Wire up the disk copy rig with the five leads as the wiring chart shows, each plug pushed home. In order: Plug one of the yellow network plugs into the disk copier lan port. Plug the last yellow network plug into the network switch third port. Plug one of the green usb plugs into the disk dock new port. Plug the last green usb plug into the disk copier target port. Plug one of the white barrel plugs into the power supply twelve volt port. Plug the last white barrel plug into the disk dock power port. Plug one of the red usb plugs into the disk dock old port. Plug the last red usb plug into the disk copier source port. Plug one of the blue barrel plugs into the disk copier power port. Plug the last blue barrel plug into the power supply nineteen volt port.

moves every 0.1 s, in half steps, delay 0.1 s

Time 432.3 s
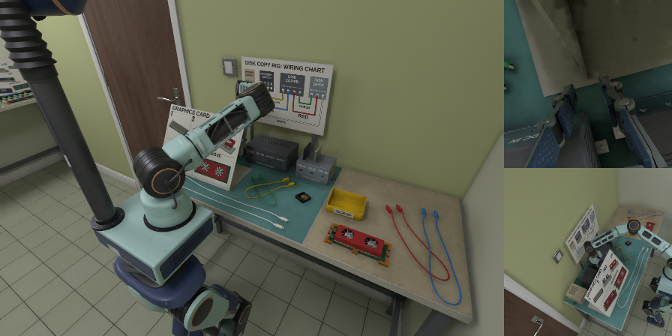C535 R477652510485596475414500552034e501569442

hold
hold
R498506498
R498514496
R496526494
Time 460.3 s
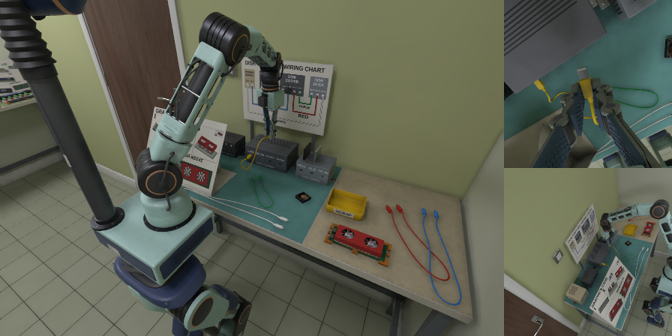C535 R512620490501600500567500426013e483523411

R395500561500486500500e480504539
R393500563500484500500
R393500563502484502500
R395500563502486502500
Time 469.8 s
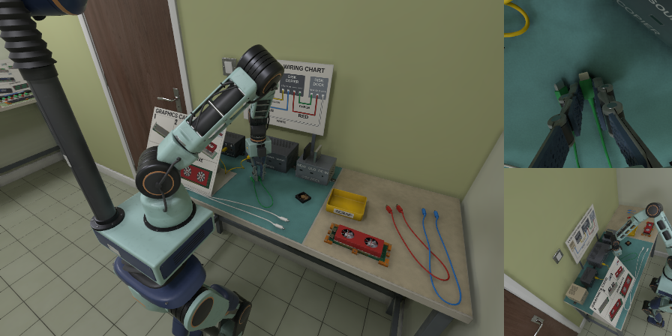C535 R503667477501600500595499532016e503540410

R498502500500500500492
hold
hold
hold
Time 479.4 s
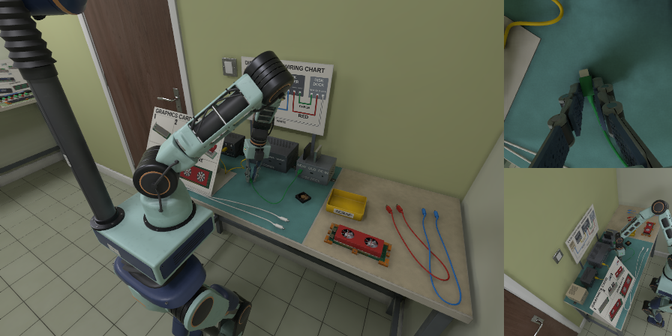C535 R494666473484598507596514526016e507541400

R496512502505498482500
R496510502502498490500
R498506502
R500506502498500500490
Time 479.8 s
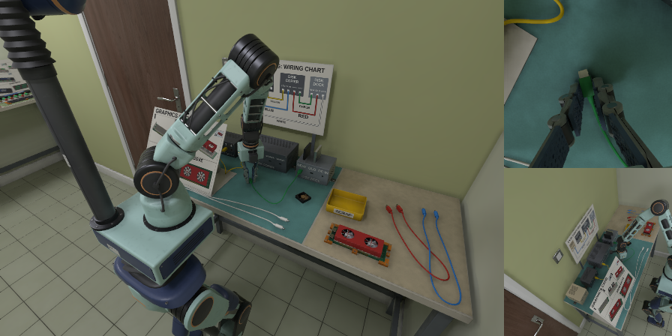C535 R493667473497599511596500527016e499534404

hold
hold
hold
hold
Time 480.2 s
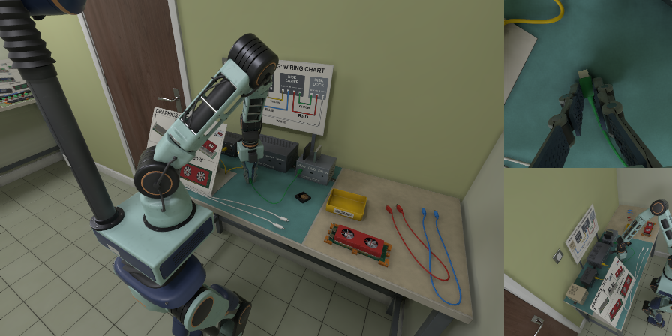C535 R493667473497599511596500527015e499534405

hold
R500490500500502500500e500498490
R500476500500504500500
R504458500500508500500
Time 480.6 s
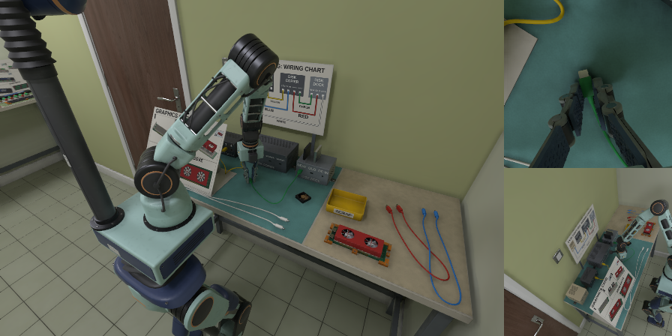C535 R493666473497599511596500526015e499533404

R510450502502514500500
R522446505502522500500
R534448508500532502500
R549460512500544502500
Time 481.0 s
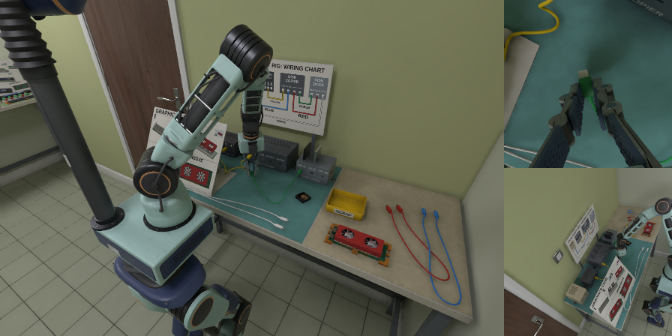C535 R495656473499599512599499516015e495528399

R561474515502552500500
R569490519502556500500e501504512
R569504521502554500500e511514523
R563516525502548500500e515518531
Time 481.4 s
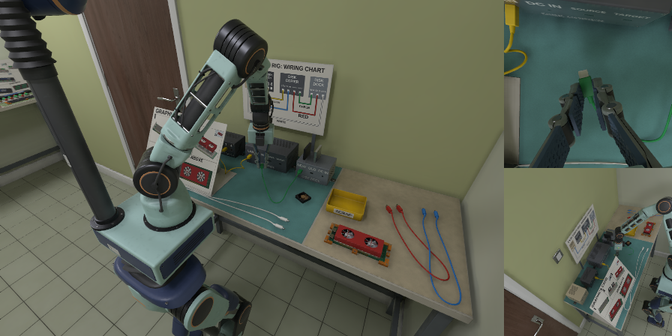C535 R508650476502599512598500479015e493527399

R553520525502538498500e512520533
R539522522500526498500
R527522519500516498500
R515518517502508498500
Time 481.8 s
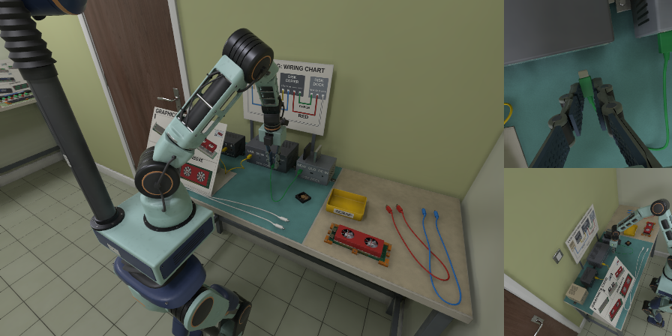C535 R519654482506599511588501452015e497532406

R510512510502504498500
R504506504
hold
hold
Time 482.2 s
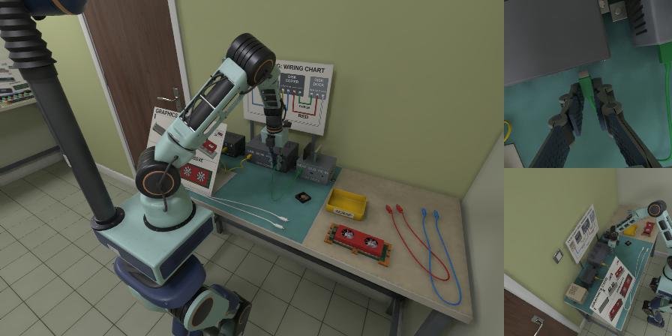C535 R522657484507599512586500448015e498534409

hold
R502500502
R504500504
R506500506498500500500
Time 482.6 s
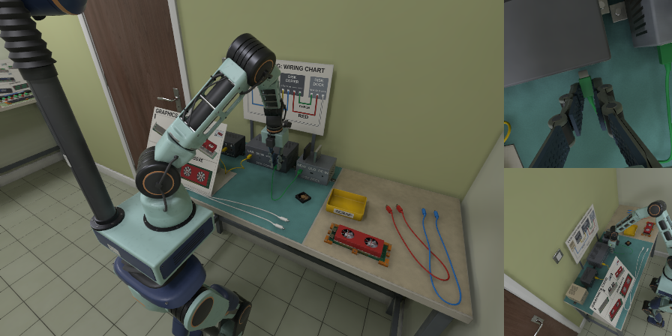C535 R522657484507599512586500448015e498534409

R506500508
R508500510
R508500510
R508500510
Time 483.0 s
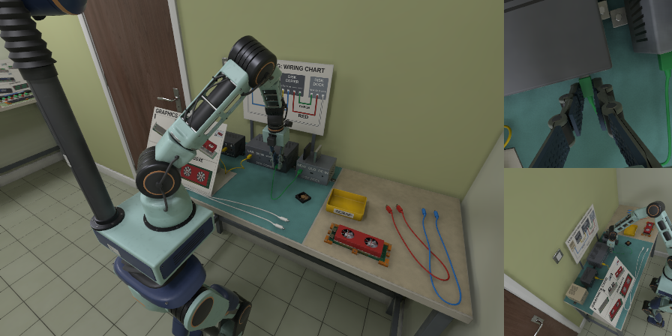C535 R523657486507599511586500449015e499535410

R506500510
hold
hold
R507500516
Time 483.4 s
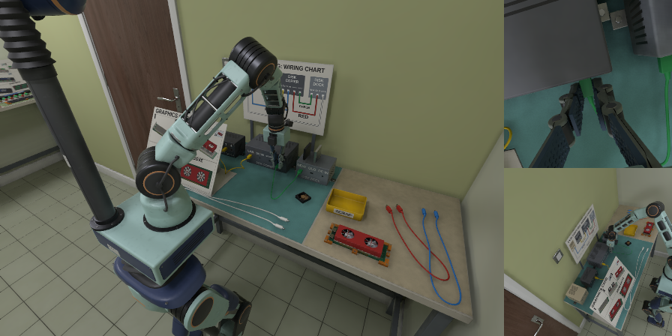C535 R524657486507599510586500449015e499536411

R511500521
R511500523
R509500518
R502500506
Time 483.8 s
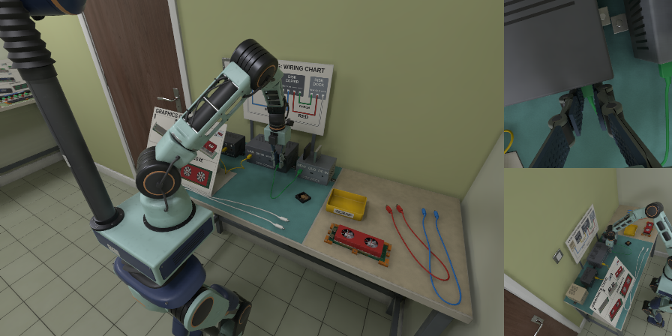C535 R524657488506599509586500448015e500537412

R496500498
R496500496
hold
hold
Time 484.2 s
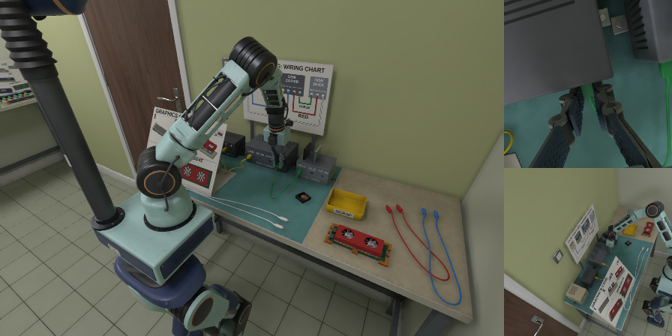C535 R524657488507599511586500448015e499536411

R498500500500500500513
R500500502
R502500504
R502496502
R498480498
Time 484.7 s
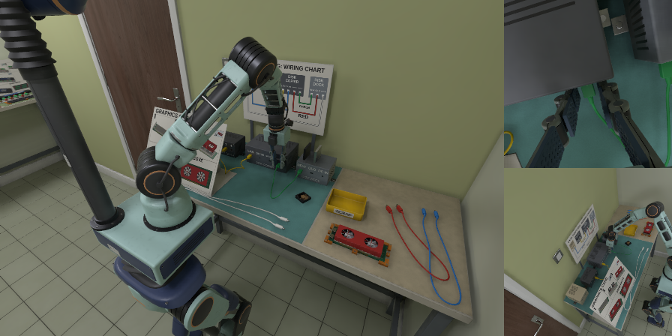C535 R525657488508599511586499448028e499536411

R496464494
R494466490500502500500
R497474484498506500492e493484482
R497480472498516502500e489482479
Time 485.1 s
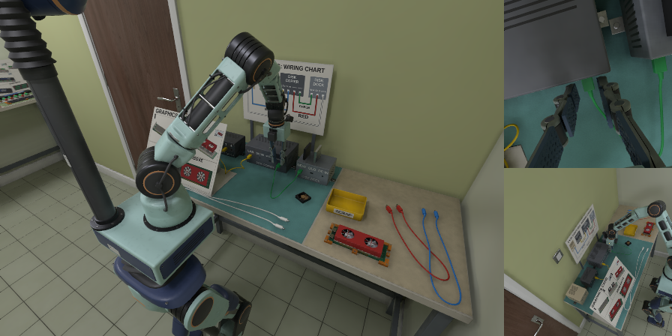C535 R524651487508599512585499448028e496533409

R500480456500526502500
R499482432498538504500
R502486416498548504500
R505496402498558506500
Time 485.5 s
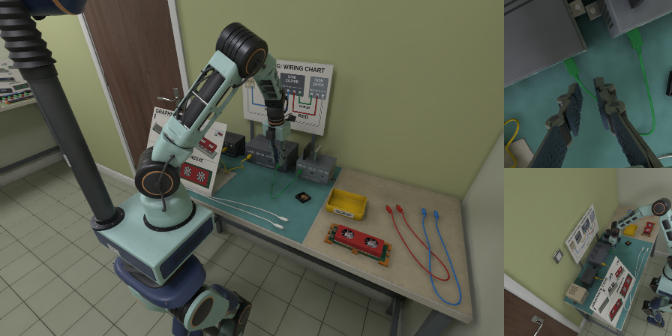C535 R523647477508599509574500433020e492527403

R505504392496566506500
R507508386496570506500
R507510386498570508500e476478465
R507510388498568508500e480484463
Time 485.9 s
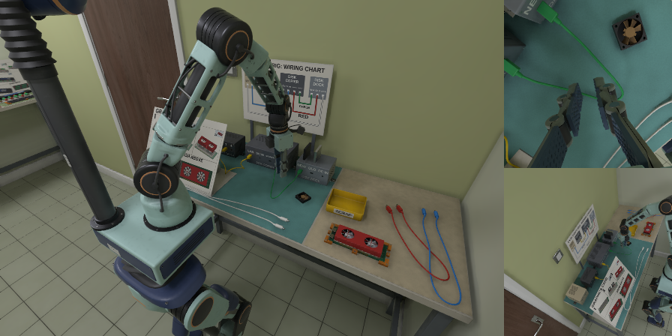C535 R525647454508600503535500406020e483519396

R507510386498568506500e480486467
R505510390500566506500
R507510396500562506500
R506508410500554506500
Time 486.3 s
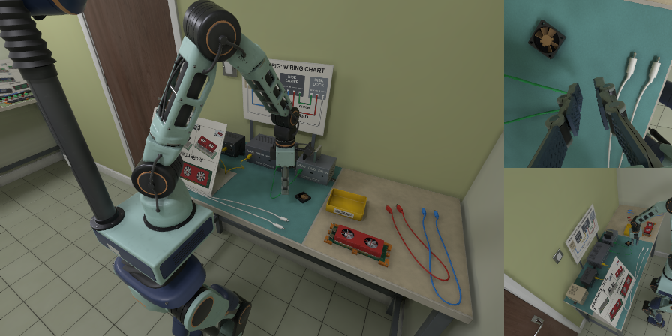C535 R526649430504600501484501401020e479516389

R503506430500542504500
R502504448498530502500
R504502466498520502500
R501502486
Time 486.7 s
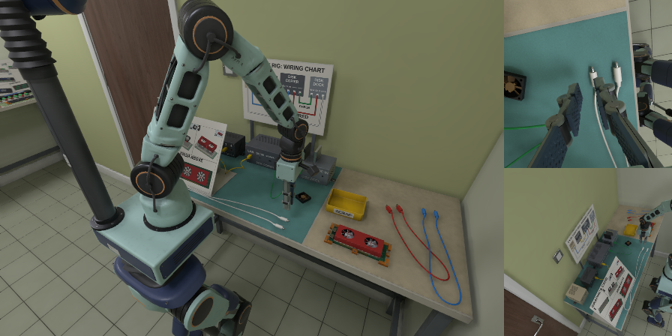C535 R527650414501600500452501412020e476515384

R500502496500502500500
hold
hold
R498508502
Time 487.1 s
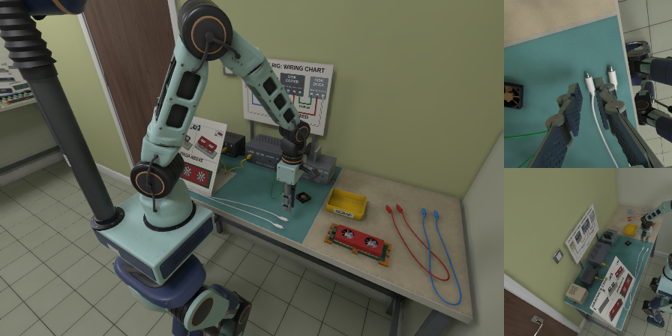C535 R527651412500600500449500414020e476515384

R494518504
R490532508
R486542509
R483548511500498500500
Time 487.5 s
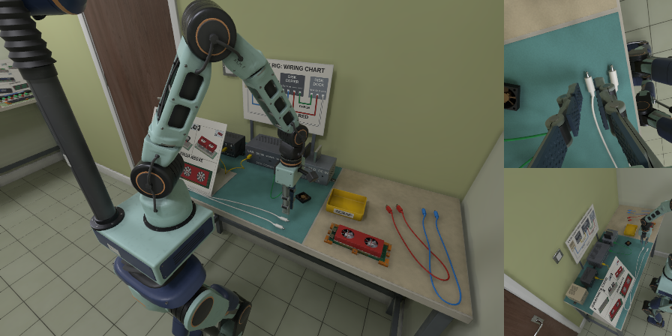C535 R526654413500600500449500414020e479516385

R486548509
R492540506
R494532504
R498520502
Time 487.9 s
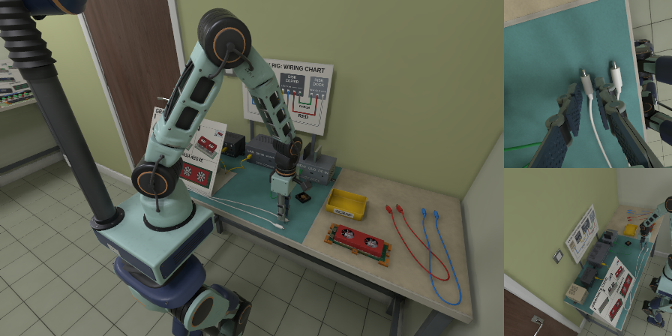C535 R523664415500600500450500414020e485520388

R500510502500500500500
R502504500
hold
hold
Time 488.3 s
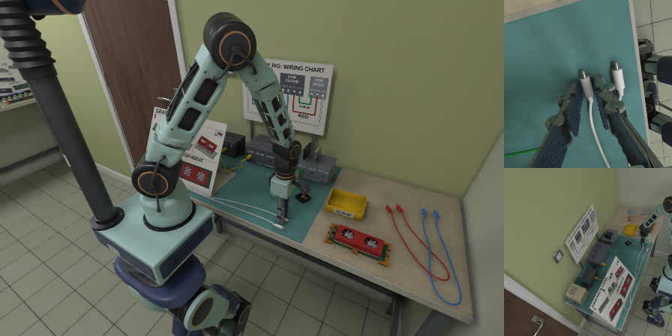C535 R523667415500600500450500414020e487521389

R500504500500500500490
R500504500500500500490
R502504500500500500490
R502502500500500500489
hold
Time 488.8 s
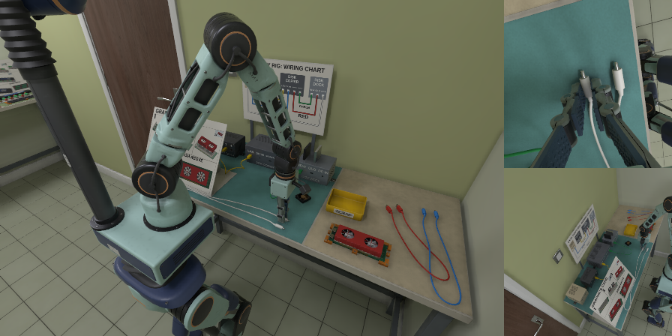C535 R523667415500600500450500414011e487521389

hold
hold
hold
R500490500e494496490
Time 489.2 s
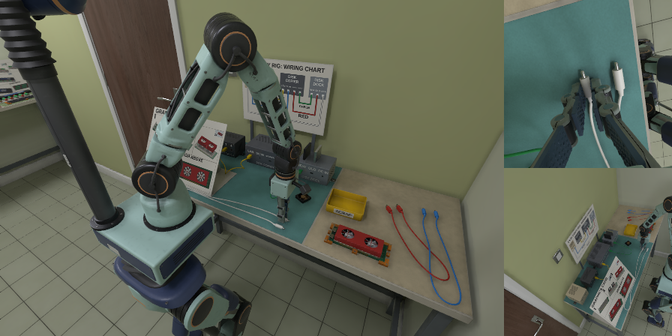C535 R523667415500600500450500414010e488521389

R500474500
R500454500
R498440504
R495432516
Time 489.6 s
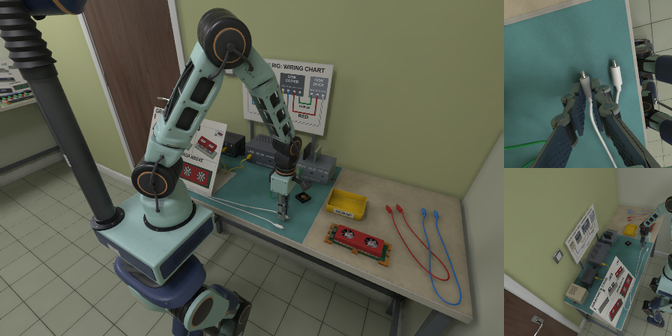C535 R523662415500600500450500414010e483518387

R490432532
R483442553498500502500
R477456571
R470476589
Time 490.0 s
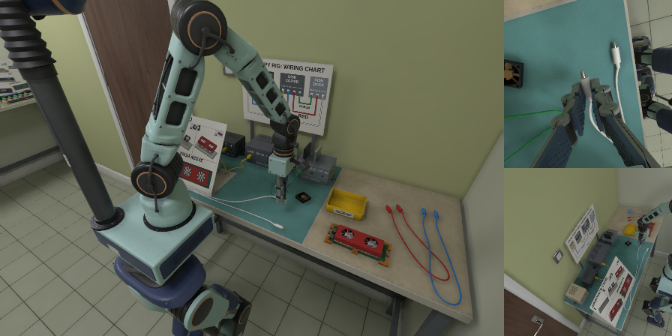C535 R520648422500600499450499414010e473513388

R465490602
R463498610502500500500e516512537
R461500614
R461502614
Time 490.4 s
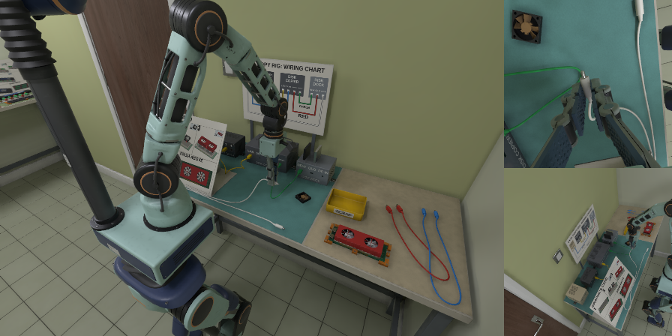C535 R513644443499600498450498414010e473514396

R461502614
R459502612502498500500
R455500610502494500500
R445500602502486500500e512524551
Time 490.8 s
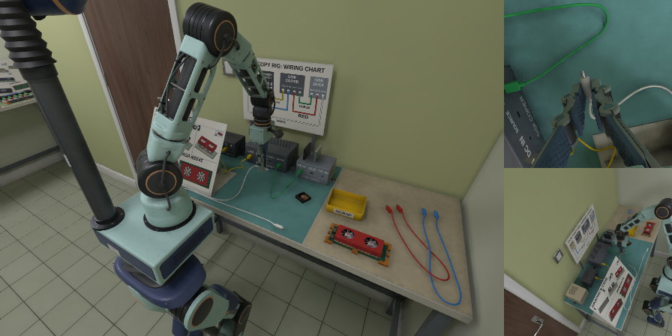C535 R505645468499600499450498413010e476518408

R435500597502480502500
R428500587502472502500
R418500580502464502500
R410500576502456504500
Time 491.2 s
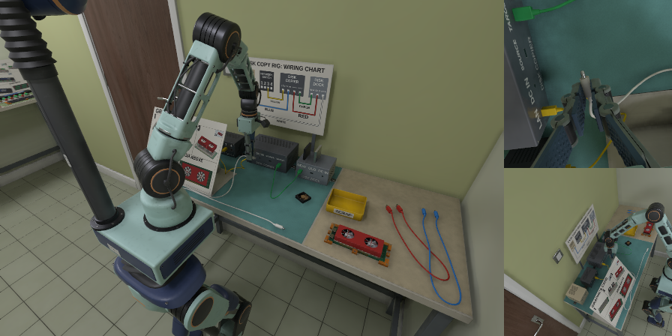C535 R491645489499600498463498407010e478523420

R406500574502454504500
R404500574502452504500e496528550
R405500572502452504500e496534552
R405500572502452504500e489538558
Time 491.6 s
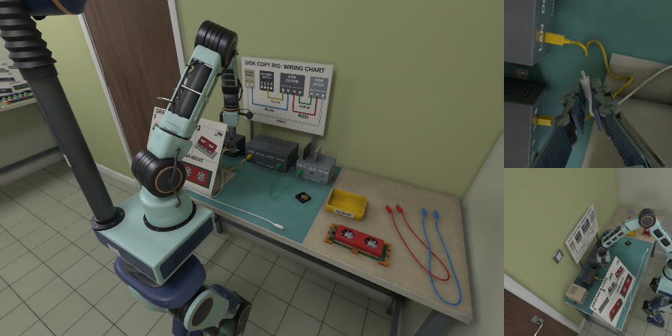C535 R471645505497600498497498400010e476529431

R405500572502454504500
R405500572502454504500
R404500574502452504500
R404500574500452502500
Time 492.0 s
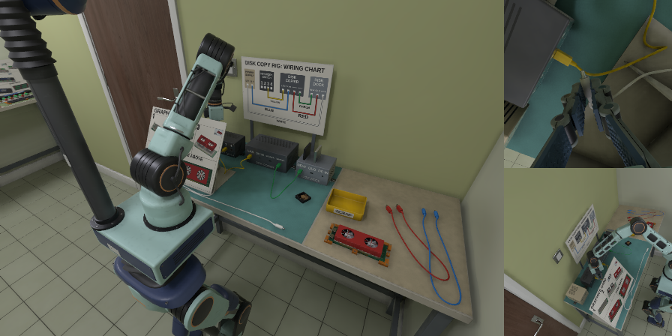C535 R451644520494600497532499405010e472538445

R407500572500454502500e455564568
R405502572500454502500e447572568
R407504570500454504500
R415510562502458504500
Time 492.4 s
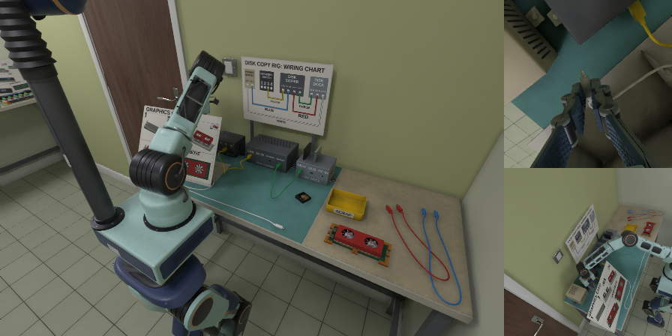C535 R430644536494600493564498423010e461552460

R427516555502466502500
R444526545502474500500
R460534532500480500500
R477534519502488502500
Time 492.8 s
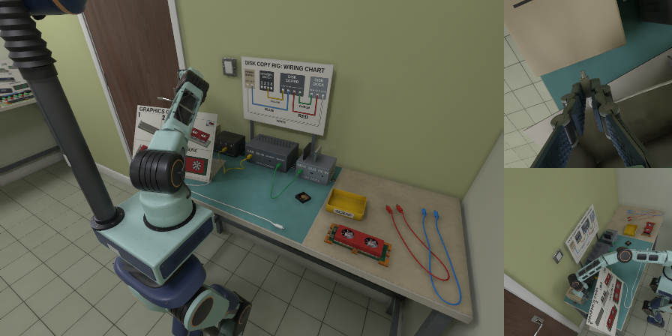C535 R414648548494599491582500443010e444568471

R487532511502494500500
R496526506502498500500
R498520502
R500512500502500500500
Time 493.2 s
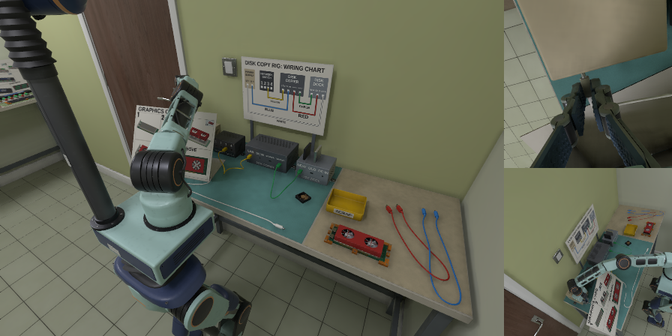C535 R410655551495599491586500449010e439575473

R500506500504500496500
R500504500508500494500
R498506498510500494500
R498504498510500496500
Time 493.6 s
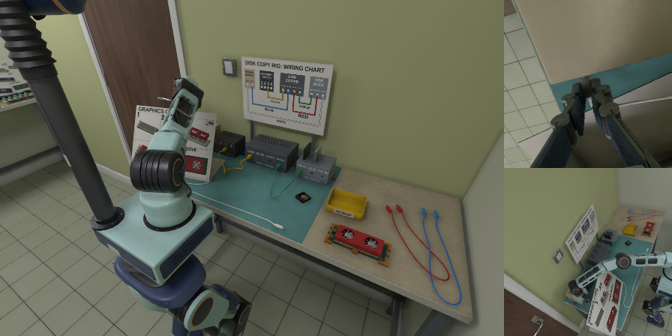C535 R410657551497600494586500449010e441573472

R498504498508500496500
hold
hold
hold
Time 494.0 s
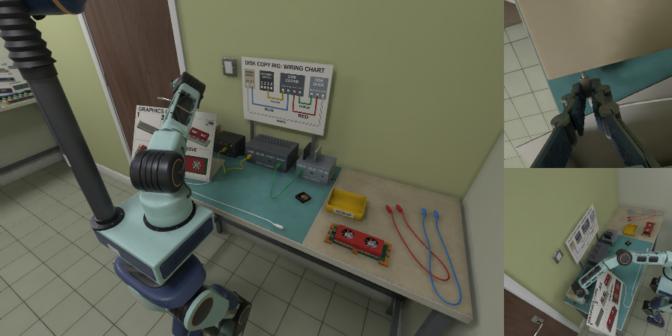C535 R410658550500600500586500449010e443568471

R506498504
R510496506
R512498509
R510498510
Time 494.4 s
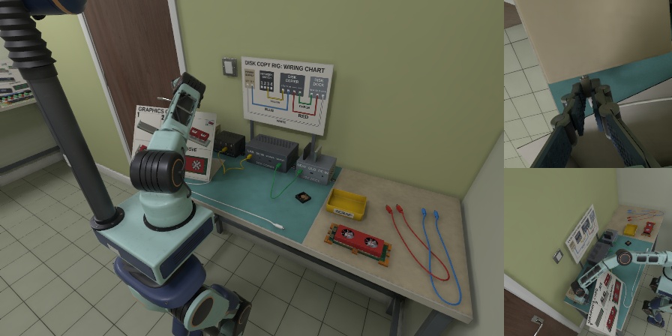C535 R411657551500600500586500449010e443568471

R507500512
R507500514500500498500
R511500519
R513500523
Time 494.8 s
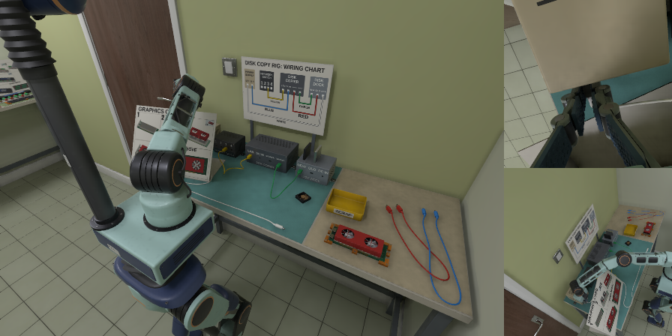C535 R413657553500600499586500449010e442571472

R513500523
R513500523
R509500514
R507500512
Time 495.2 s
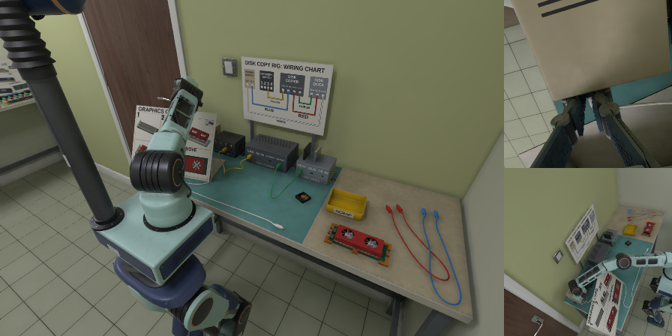C535 R413657554500600498586499449010e440574473

R504500506
R498500498
hold
hold
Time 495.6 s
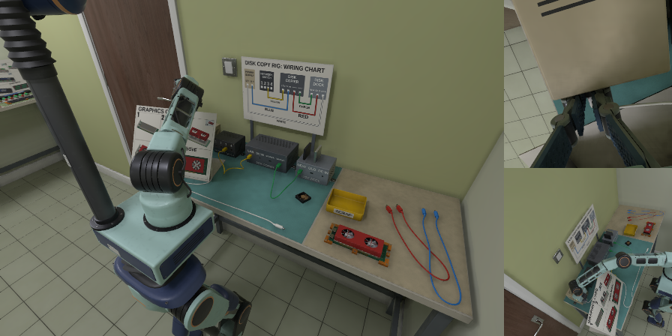C535 R413657554500600500586500449010e441572472

hold
hold
R498500498
R498498496
hold
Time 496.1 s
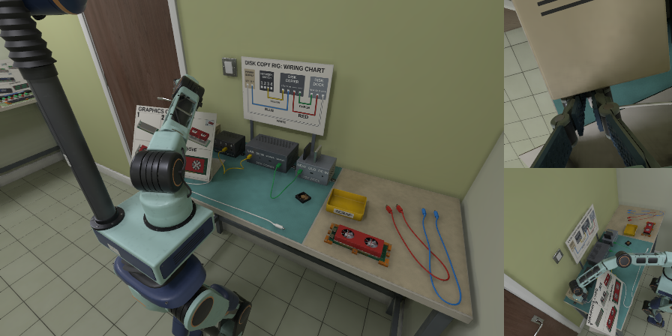C535 R413657554500600500586500449010e441571472

hold
R500498500500500500513
R502498502
hold
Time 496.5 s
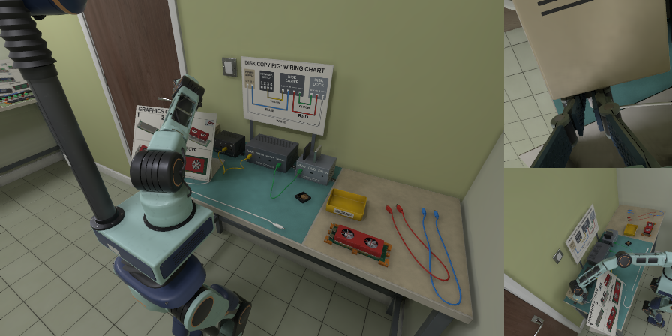C535 R413657554500600500586500449013e441571472

R502498500
R498482498
R496464496e504486496
R496460496500496500500
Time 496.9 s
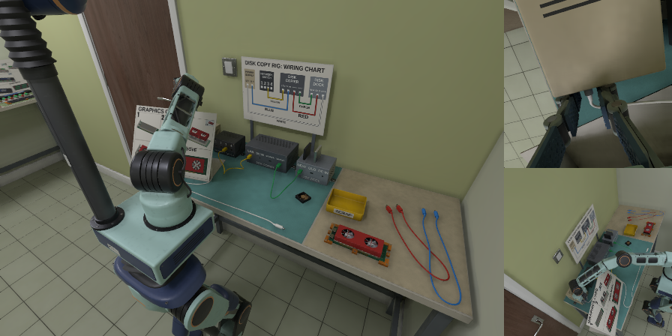C535 R413655554500600500586500449023e441571472

R500464498500492500500
R502452500500486498500
R502434502502480498500
R502416500502470500500
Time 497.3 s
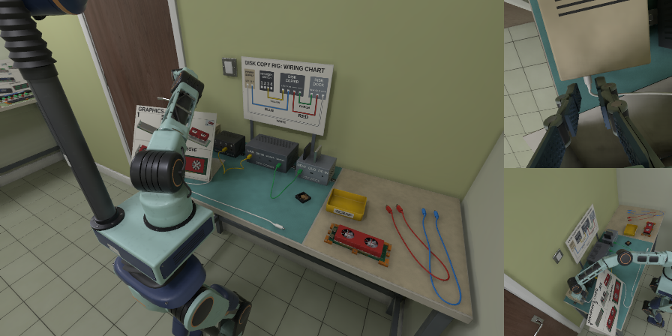C535 R413644554501600501590500456023e442567470

R504412496502464500511
R508420492502456500500
R510434490504448498500
R517454487504442500500e537466480
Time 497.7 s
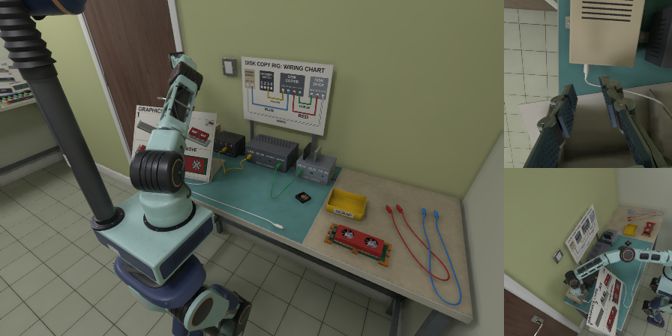C535 R415627553500600504599500485034e442559467

R519474483504438500500e549472480
R525490481506434502500
R525498479506432502500
R525500479504432502500
